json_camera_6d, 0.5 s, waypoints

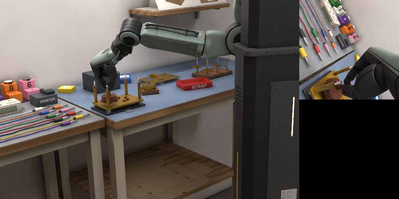R -148 -51 1634, 11 78 61, -85 -25 46, 0, tips 19 45 148, 23 66 150, 8 52 80, -14 49 72. Base. Camera 510, -4 -96 -29
{"arm": {"position": [-0.148, -0.051, 1.634], "rotation": [-0.514, 0.571, -0.640, -0.851, -0.246, 0.464], "gripper": 0.000, "thumb": [0.019, 0.045, 0.148], "index": [0.023, 0.066, 0.150], "middle": [0.008, 0.052, 0.080], "ring": [-0.014, 0.049, 0.072]}, "base": [0.000, 0.000, 0.000]}

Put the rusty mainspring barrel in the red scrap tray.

{"arm": {"position": [-0.150, -0.112, 1.616], "rotation": [-0.514, 0.571, -0.640, -0.851, -0.247, 0.464], "gripper": 0.000, "thumb": [0.021, 0.059, 0.143], "index": [0.025, 0.052, 0.145], "middle": [0.008, 0.053, 0.076], "ring": [-0.014, 0.051, 0.068]}, "base": [0.000, 0.000, 0.000]}
